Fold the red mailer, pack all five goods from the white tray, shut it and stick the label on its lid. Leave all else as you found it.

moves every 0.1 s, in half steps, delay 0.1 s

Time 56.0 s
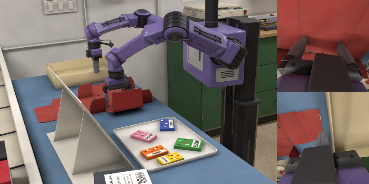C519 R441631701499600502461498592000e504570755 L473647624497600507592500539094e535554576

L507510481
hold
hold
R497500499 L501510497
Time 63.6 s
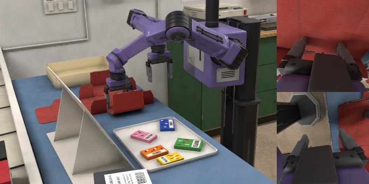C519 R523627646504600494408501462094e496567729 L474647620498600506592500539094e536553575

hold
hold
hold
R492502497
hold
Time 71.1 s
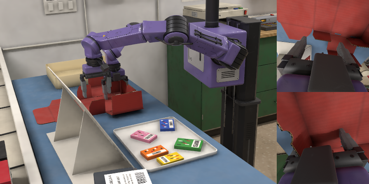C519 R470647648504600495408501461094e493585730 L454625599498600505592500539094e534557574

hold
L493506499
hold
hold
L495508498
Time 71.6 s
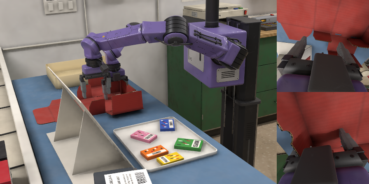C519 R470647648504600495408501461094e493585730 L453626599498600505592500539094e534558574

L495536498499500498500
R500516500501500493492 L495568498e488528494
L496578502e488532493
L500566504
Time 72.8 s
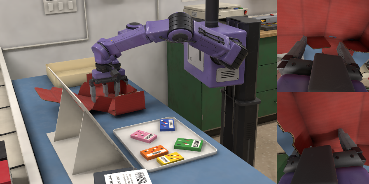C519 R470647648503600494409501460089e493585731 L463632604496600504592502539094e538554570

L546488522
L547496524502500495492e522482490
L547504524e517486490
L545514525502500495495e515490490
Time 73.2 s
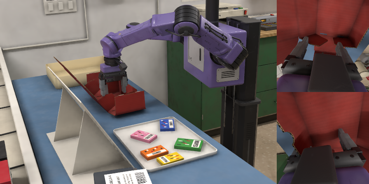C519 R470647648503600494408501460089e493585731 L471628608496600504592502539085e543548569

L542524522
L538530520502500495489
L523528511
L512520506504502494494
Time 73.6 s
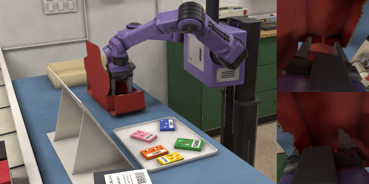C519 R470647648503600494408500460089e493585731 L479629612496600503592503539067e546545568

L506522504
L501520502
L497520508
R499508498 L493518514
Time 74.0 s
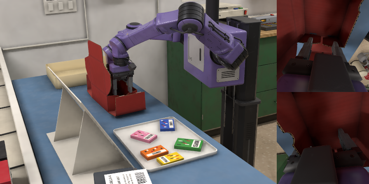C519 R470647648503600494408500460088e493585730 L480629612497600504592501539060e547546567

R500472500500504496500e502488504 L492520520
R503426501498502501510e505466511 L492520520
R501388502497502504504e509448514 L495520513
R501380506498502501497e511440510
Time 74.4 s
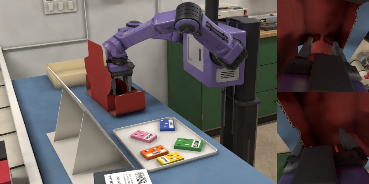C519 R470639648502600494408500461093e493582731 L478629615498600504592500538062e545546569

R493392528493516494500e516452534 L500518504500498500500
R483408557489532490500
R475428583482546486500
R471442592478554486500
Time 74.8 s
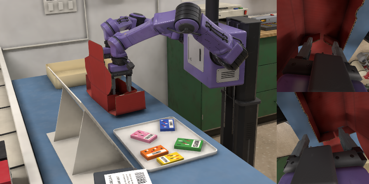C519 R469619655504599488404500474091e496573738 L478630615498600504592500539062e545546570

R468458577473562486500e537506591
R466472554473566486503e533514575
R463484533474568488500e526516554
R461490521474568488500
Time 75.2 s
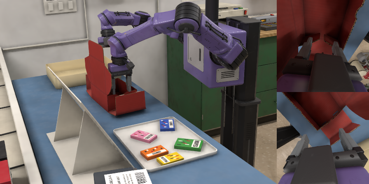C519 R463611668503595469401508514094e503573755 L478630616498600504592500539062e545546570

R460494513474570488500
R459496511472570489500
R458496509473568491500
R459496511473568491500
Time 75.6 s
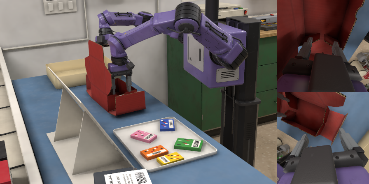C519 R457610671494589456415519550094e508574762 L478630616498600504592500539062e545546570

R457500512472568489500e520514528
R457506516472566487500e520518528
R457524525469558486500
R462540531469544486500
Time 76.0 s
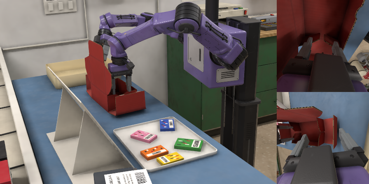C519 R448610673476580446451538578094e512577768 L478630616498600504592500539062e545546570

R474536525478526491500
hold
L501518502
hold
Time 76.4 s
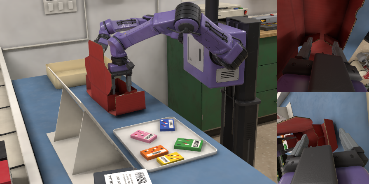C519 R444615678471575440466551579094e515581773 L478630616498600504592500539062e545546570

hold
hold
hold
R499502498
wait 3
R496534491488498493500
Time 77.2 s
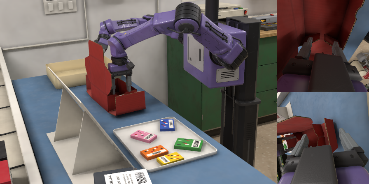C519 R444615677471575440466550579094e515581773 L478630616498600504592500539062e545546570

R495568480474494488500
R492592475465492483500
R490588474466492485500
R497578475477494489500
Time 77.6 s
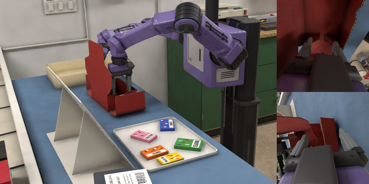C519 R443627674480566428467565569094e514585772 L478630616498600504592500539062e545546570

R503564479e491534491 Le496504500
R508540480
R508518480
R509504478
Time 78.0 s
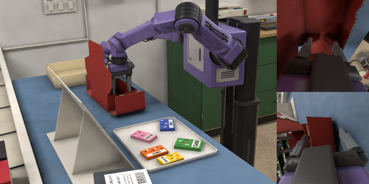C519 R444637670483561423468571563094e512592771 L478630616498600504592500539062e545546570

R511502472
R508488474
R506472480
R506454484495500498500
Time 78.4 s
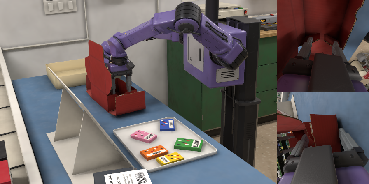C519 R446636666483562423468570564094e511591770 L478630616498600504592500539063e545546570

R508446480491500495500
R510448475485500492500
R511452472480500492500
R512464470480500492500
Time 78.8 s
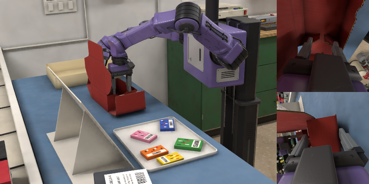C519 R448626662485557419471575559094e511588769 L478630616498600504592500539061e545546570

R514472464483500493500
R517482461
R517492461e491502491
R510506475
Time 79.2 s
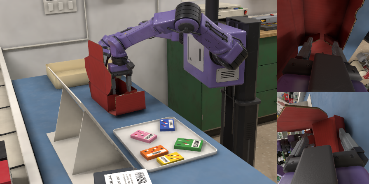C519 R451621656487550415474581552094e511588769 L478630616498600504592500539061e545546570

R502518490
R495522503
R494524507502500499460
R494516507503500501460
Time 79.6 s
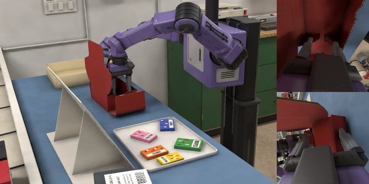C519 R452623654487550415474581552094e510589768 L478630616498600504592500539061e545546570

R496508502503500501470
R497502499500500500500
R498504496503500501500
R501508493523500511500
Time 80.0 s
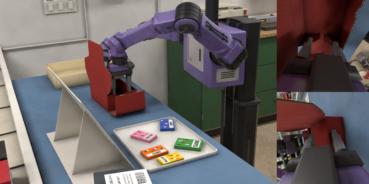C519 R452625655487551415473581553053e510590768 L478630616498600504592500539061e545546570

R505512487546500522500
R506514484561500531500e475426457
R504516485566500533500e471428443
R501520488566500533500e471432434
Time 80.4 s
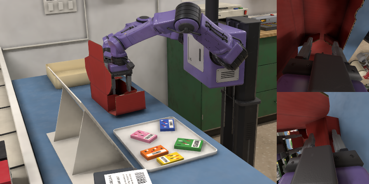C519 R453627653478571433463557573053e507581763 L478630616498600504592500539061e545546570

R499522494564502532500e474436426
R498530496558502530500
R496536500550500527500
R495544503538500520500
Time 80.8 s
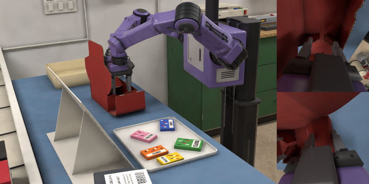C519 R453631652462585465456517588053e502569750 L478630616498600504592500539061e545546570

R495546504524500513494
R495548504
R495546504505500502495e489520492
R494534505
